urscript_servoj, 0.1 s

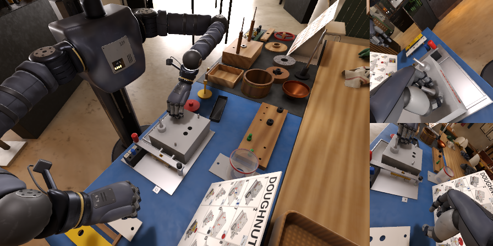R joints 85 67 -79 80 118 -77 -59, 544 -370 167, 0 0 -100, 34 94 0, 18, tips 15 24 124, 15 70 125, 6 44 74, -10 40 66, -21 38 59. L joints 84 40 -91 121 88 -52 -9, 391 15 100, 0 0 -100, -3 100 0, 21, tips 25 -30 124, 20 -71 125, 2 -63 124, -13 -64 122, -28 -65 110. Torso joints 621. Base. Camera 762 -371 625, -43 50 -75, 80 60 -5
servoj([1.4889, 1.1704, -1.3760, 1.3964, 2.0647, -1.3368, -1.0348]) # right
rq_move(206) # right
set_thumb([0.015, 0.024, 0.124]) # right
set_index([0.015, 0.070, 0.125]) # right
set_middle([0.006, 0.044, 0.074]) # right
set_ring([-0.010, 0.040, 0.066]) # right
set_little([-0.021, 0.038, 0.059]) # right
servoj([1.4645, 0.6975, -1.5905, 2.1140, 1.5433, -0.9013, -0.1565]) # left
rq_move(198) # left
set_thumb([0.025, -0.030, 0.124]) # left
set_index([0.020, -0.071, 0.125]) # left
set_middle([0.002, -0.063, 0.124]) # left
set_ring([-0.013, -0.064, 0.122]) # left
set_little([-0.028, -0.065, 0.110]) # left
set_torso([0.621])
set_base([0.000, 0.000, 0.0000])

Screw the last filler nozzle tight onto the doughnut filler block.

servoj([1.4884, 1.1740, -1.3755, 1.3990, 2.0662, -1.3366, -1.0363]) # right
rq_move(205) # right
set_thumb([0.015, 0.023, 0.124]) # right
set_ring([-0.010, 0.040, 0.065]) # right
set_little([-0.021, 0.039, 0.059]) # right
servoj([1.4462, 0.6695, -1.5639, 2.0547, 1.6930, -0.9448, -0.4066]) # left
rq_move(242) # left
set_thumb([0.011, -0.055, 0.114]) # left
set_index([0.020, -0.053, 0.121]) # left
set_middle([0.004, -0.059, 0.122]) # left
set_little([-0.027, -0.065, 0.110]) # left
set_base([0.000, 0.000, 0.0003])
